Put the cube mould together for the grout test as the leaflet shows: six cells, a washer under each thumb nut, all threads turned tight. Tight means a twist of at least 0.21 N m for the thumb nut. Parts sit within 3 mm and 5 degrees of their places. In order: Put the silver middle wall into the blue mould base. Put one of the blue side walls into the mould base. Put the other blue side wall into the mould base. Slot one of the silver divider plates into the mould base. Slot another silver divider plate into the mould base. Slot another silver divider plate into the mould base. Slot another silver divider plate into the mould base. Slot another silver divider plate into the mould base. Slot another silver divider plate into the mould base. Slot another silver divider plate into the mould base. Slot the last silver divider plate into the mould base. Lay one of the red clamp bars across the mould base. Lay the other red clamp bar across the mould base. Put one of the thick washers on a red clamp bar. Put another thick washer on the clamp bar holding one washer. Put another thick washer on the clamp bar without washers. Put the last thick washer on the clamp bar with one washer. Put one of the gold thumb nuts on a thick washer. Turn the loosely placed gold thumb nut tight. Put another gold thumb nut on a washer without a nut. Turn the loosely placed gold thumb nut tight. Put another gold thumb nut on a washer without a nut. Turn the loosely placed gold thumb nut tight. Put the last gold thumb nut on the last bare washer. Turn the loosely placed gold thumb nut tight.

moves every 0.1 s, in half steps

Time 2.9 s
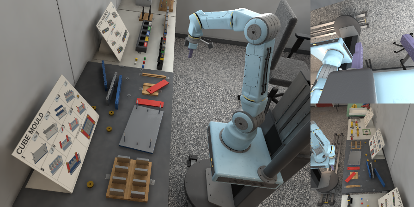C546 R564666504500600501509499600072e608589441

hold
B500495500
B500484500
B500469500
B500456500
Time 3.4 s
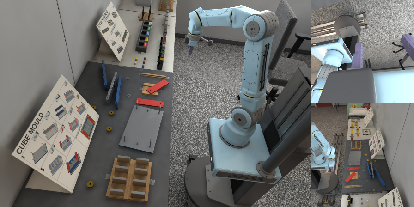C546 R565666513500600501509499600072e608589448

B500448500
B500446500
B500451500
B500460500
B500475500
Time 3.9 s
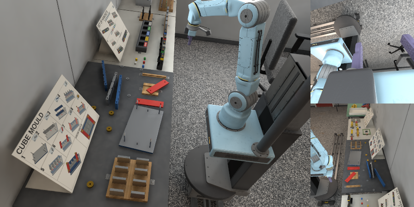C546 R567666539500600500509500600072e611589475

hold
hold
hold
hold
hold
hold
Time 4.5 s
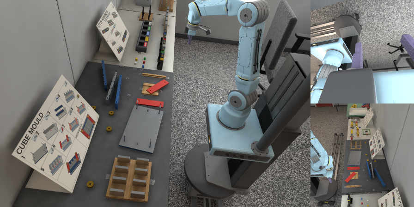C546 R567666539500600501509499600072e611589477

R484500494500506500460
R463504484500516500460
R436516474500526500460
R417528467500534500464
R404534462500540500500
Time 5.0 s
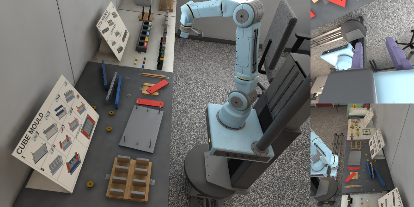C546 R555669534500600501526499596038e605591478

R400534460500542500500
R401534458500540500500
R402534460500540500500
R402534460500542500500
R402536460500542500500
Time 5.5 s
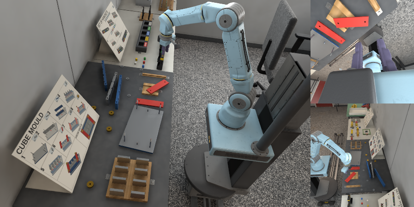C546 R528679524501600501561499579028e587598479

R402536460500540500500
R401534461501540502500
R402534460501540502500
R402534460498542501500
R402536460498542501500
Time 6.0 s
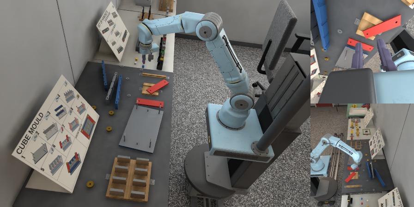C546 R501688513500600500587500550028e567610476

R402536460500540500500
R402534460501540502500
R402534460501540502500
R406536462500538500500
R409536463500536500500
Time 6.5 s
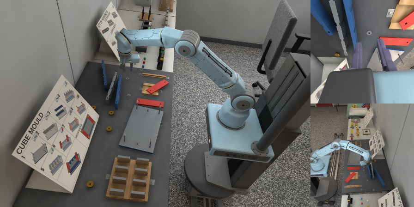C546 R474697503501600500599499513028e547631471

R424538470499530503500
R441536477499522503500
R448536485500518500500
R458540488500512500500
R473546492
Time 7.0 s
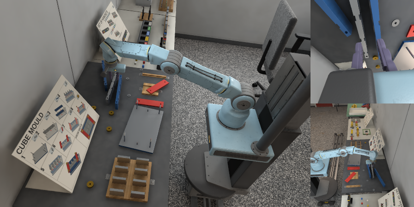C546 R457708496501600500600499492028e535657472

R489534498
R496516501
hold
hold
R498502501
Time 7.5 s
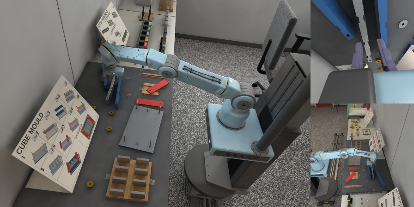C546 R455712496500600500600500492028e533662473

R499508506500502500500
R497516509
R497524509
R497534507
R498536501
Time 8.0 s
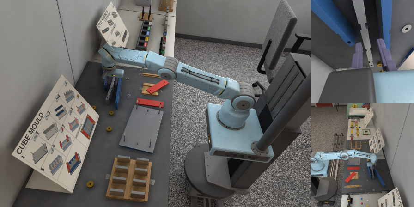C546 R455717498500600500600500491028e533667474

R498536501
R500532500
R500526500498500501488
R502514499
R504504499
